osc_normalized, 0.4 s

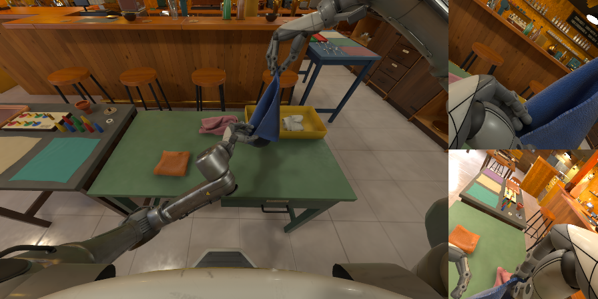R 618 -163 1216, 5 13 -99, 34 93 14, 0, tips 17 40 135, 25 56 136, 7 56 136, -11 51 132. L 550 -110 1016, 35 -88 -31, -93 -37 0, 28, tips 15 -29 135, 25 -73 136, 6 -73 135, -11 -73 131. Base. Head 0 50. Camera 132 -2 1415, 64 0 -77, 0 -100 0

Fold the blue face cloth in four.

[0.000, 0.000, 0.000, 0.000, 0.000, 0.000, 1.00, 0.000, 0.000, 0.000, 0.000, 0.000, 0.000, 0.000, 0.000, 0.000, 0.000, 0.000, 0.000, 0.001, -0.166, -0.020, -0.002, 0.002, 0.005, 0.45, 0.000, 0.000, 0.000, 0.000, 0.000, 0.000, 0.000, 0.000, 0.000, 0.000, 0.000, 0.000, 0.000, 0.000, 0.000, 0.000, 0.000]
